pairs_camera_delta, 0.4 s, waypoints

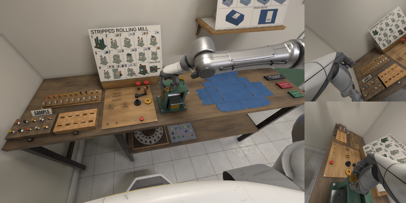R 78 -68 599, 1 63 78, -94 -25 22, 16, tips 16 35 134, 25 68 135, 7 66 135, -11 46 61. L -569 -75 258, 0 62 78, 16 77 -62, 104, tips 9 10 133, 25 -112 135, 6 -113 135, -11 -113 131. Base. Head -9 51. Camera 602, 0 -62 -78

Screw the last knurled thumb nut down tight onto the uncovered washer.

R: position x=+0 y=+2 z=-1 rotation rx=+0.3 ry=+29.5 rz=+38.0 grip=-14 thumb thumb_x=+2 thumb_y=+21 thumb_z=-8 index index_x=-2 index_y=-11 index_z=-4 middle middle_x=-1 middle_y=-9 middle_z=-5 ring ring_x=+0 ring_y=+0 ring_z=-1 | L: position x=+0 y=+0 z=+0 rotation rx=+0.1 ry=-0.1 rz=+0.0 | base forward=+0 left=+0 turn_left=+0.0 | head pan=+0.3 tilt=-0.2
